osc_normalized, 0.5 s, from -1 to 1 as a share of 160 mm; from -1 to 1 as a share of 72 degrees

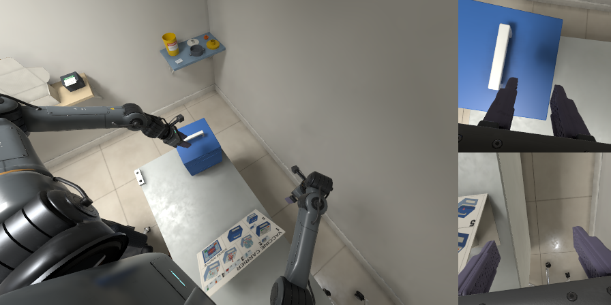R 521 -121 290, 1 3 -100, 97 -24 1, 94. L 394 450 356, 38 -17 -91, -40 -91 0, 44. Base. Camera 208 37 1071, 34 26 -91, 61 -80 0

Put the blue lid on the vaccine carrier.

[0.000, 0.000, 0.000, 0.000, 0.000, 0.000, -1.00, -0.025, -0.019, -0.004, 0.000, 0.000, 0.000, 0.07, 0.000, 0.000, 0.000]
